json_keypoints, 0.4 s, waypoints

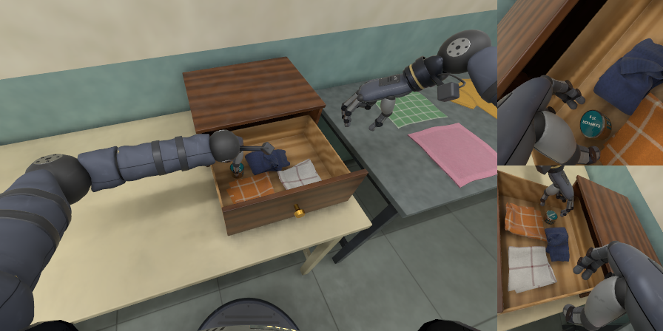R 566 -293 246, 0 0 -100, 37 93 0, 45, tips 15 17 124, 24 77 125, 6 77 125, -10 40 66, -21 39 59. L 570 36 74, 1 0 -100, -100 3 -1, 64, tips 15 -7 125, 24 -86 126, 7 -86 125, -10 -40 66, -21 -40 59. Base. Head 0 53. Camera 125 0 641, 61 0 -80, 0 -100 0
{"right": {"points": [566.0, -293.9, 365.8, 553.6, -323.6, 245.8, 577.7, -263.3, 245.9], "thumb": [15.0, 16.8, 124.3], "index": [24.2, 76.8, 125.3], "middle": [6.3, 76.5, 125.1], "ring": [-9.8, 40.2, 65.7], "little": [-21.1, 39.0, 59.5]}, "left": {"points": [568.8, 36.5, 194.5, 527.9, 37.4, 74.1, 611.8, 34.6, 74.8], "thumb": [14.7, -7.0, 124.6], "index": [23.9, -85.8, 125.6], "middle": [6.9, -86.1, 125.5], "ring": [-9.8, -40.4, 65.7], "little": [-21.0, -39.6, 59.0]}, "base": [0.0, 0.0, 0.000], "head": [-0.002, 0.919]}

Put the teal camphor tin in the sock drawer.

{"right": {"points": [565.8, -294.0, 365.6, 553.4, -323.9, 245.6, 577.5, -263.4, 245.7], "thumb": [15.1, 16.6, 124.3], "index": [24.1, 77.0, 125.3], "ring": [-9.9, 40.2, 65.4], "little": [-20.8, 39.0, 59.5]}, "left": {"points": [548.0, 35.2, 286.4, 506.5, 36.2, 166.3, 590.6, 33.4, 166.6], "thumb": [14.7, -7.1, 124.7], "index": [23.9, -86.8, 125.6], "middle": [6.8, -86.3, 125.5], "ring": [-9.8, -40.8, 65.4], "little": [-20.8, -39.6, 59.1]}}
